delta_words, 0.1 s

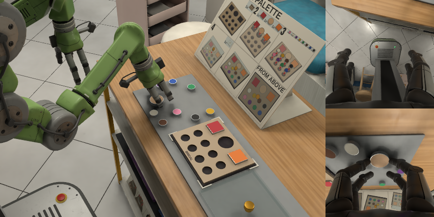R -17 773 872, 31 94 14, -42 0 91, 40, tips 18 -28 146, 18 28 146, -18 24 146, -18 -24 146. L -283 693 905, 0 100 0, 55 0 -84, 126, tips 18 74 147, 18 -74 147, -18 -74 147, -18 74 147. Base. Camera 803, -1 69 72, 100 2 0

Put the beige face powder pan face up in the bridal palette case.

R right 1 up 13 near 1 tipaway 0 close 15t500505499i500493498m500498500r500503500 L right 0 B500500500
